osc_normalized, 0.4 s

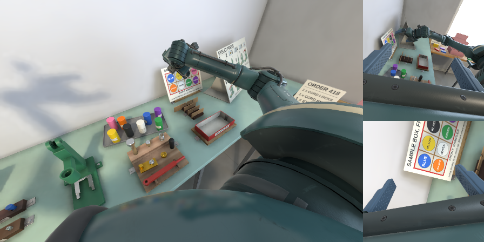R 611 -392 269, 72 -42 -56, -69 -44 -57, 110. L 500 150 480, -2 -100 -7, -100 2 7, 110. Base. Head -36 45. Camera 95 -48 517, 57 -42 -70, -59 -81 0

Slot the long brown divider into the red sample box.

[-0.441, -0.173, -0.482, 0.033, 0.814, -0.258, -1.00, 0.000, 0.000, 0.000, 0.000, 0.000, 0.000, -1.00, 0.000, 0.000, 0.000, 0.000, 0.000]
